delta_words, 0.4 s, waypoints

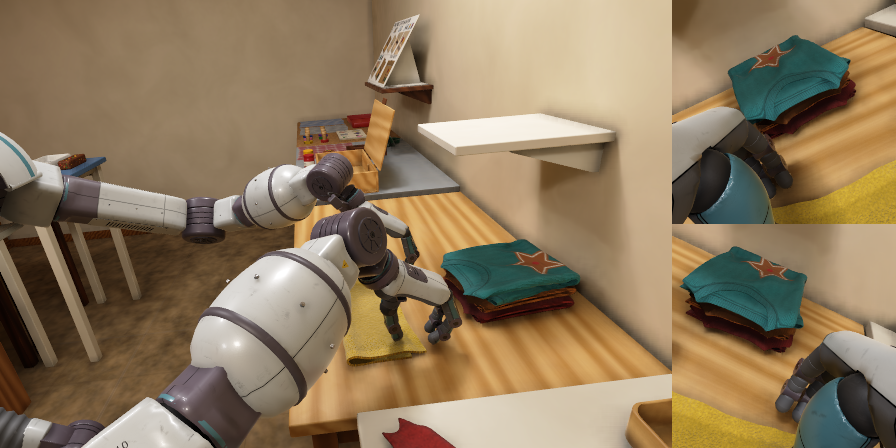R 106 460 567, -4 98 17, 100 2 8, 40, tips 21 28 153, 30 89 155, 6 89 154. L 85 461 767, -1 98 -18, -100 -2 -9, 40, tips 21 -28 153, 30 -89 155, 6 -89 155. Base. Camera 493, -3 40 92, 100 7 0

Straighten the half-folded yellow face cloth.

R right 13 up 1 away 1 tipright 1 open 1t500500500i500500500m500500500 L right 13 up 2 away 1 tipright 1 open 1t500500500i500500500m500500500 B501501500
